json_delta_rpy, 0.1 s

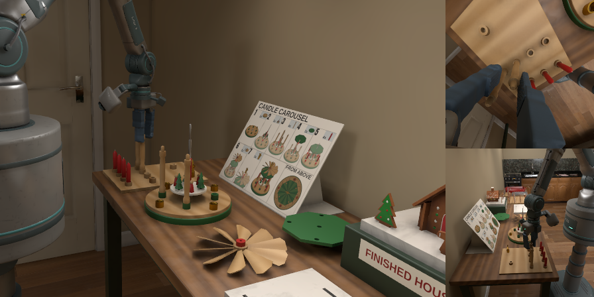R 524 182 125, 0 0 -100, -91 -40 0, 33. Base. Camera -234 -1080 481, 64 72 -25, 75 -66 5

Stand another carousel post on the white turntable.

{"arm": {"position": {"x": -1.1, "y": 0.2, "z": -0.8}, "rotation": {"roll": -0.1, "pitch": 0.1, "yaw": 0.0}, "grip": 0.10}}
